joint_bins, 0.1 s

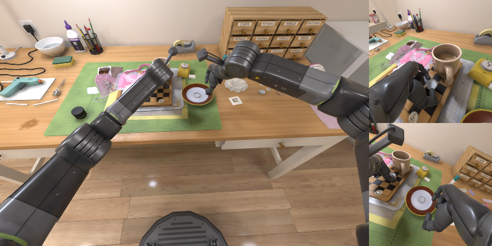R joints 91 39 -82 96 -124 65 -108, 615 -119 114, 2 26 -96, 100 -9 0, 22, tips 17 21 106, 17 72 107, 6 43 74, -10 40 66, -21 39 60. L joints 69 6 -52 63 7 -81 103, 724 74 48, 37 -28 -89, -60 -80 0, 15, tips 17 -25 106, 17 -66 108, 6 -43 71, -10 -41 63, -21 -39 57. Torso joints 192. Camera 149 -6 516, 59 -4 -81, -5 -100 1

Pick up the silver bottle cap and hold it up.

128 128 128 128 128 128 128 59 128 128 128 128 128 128 128 128 128 128 128 128 128 128 128 127 137 131 140 137 129 115 37 128 128 128 128 128 128 128 128 128 128 128 128 128 128 128 128
